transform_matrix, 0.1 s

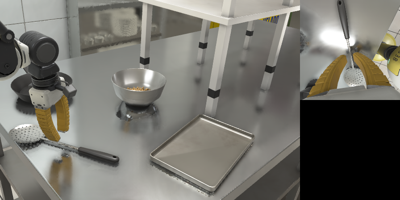R 393 29 42, 12 1 -99, -87 -48 -11, 21. Camera 96 -648 544, 61 64 -47, 75 -66 6
matrix: 0.481 -0.869 0.115 0.393 -0.876 -0.483 0.010 0.029 0.047 -0.106 -0.993 0.042; gripper: 0.021

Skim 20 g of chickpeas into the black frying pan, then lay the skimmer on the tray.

matrix: 0.483 -0.875 0.021 0.395 -0.876 -0.483 0.006 0.029 0.005 -0.022 -1.000 0.016
